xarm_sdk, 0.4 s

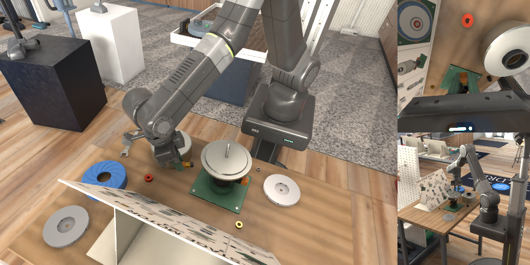R 504 -234 89, -18 29 -94, -86 -51 0, 17. Base. Camera 870 -35 614, -67 -26 -69, -40 92 4
arm.set_servo_cartesian([503.6, -233.7, 88.9, 179.7, 20.1, -59.5])
arm.set_gripper_position(128)
base.move(0.0, 0.0, 0.0)

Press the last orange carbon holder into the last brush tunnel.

arm.set_servo_cartesian([465.2, -223.7, 77.4, 179.7, 20.2, -87.8])
arm.set_gripper_position(0)
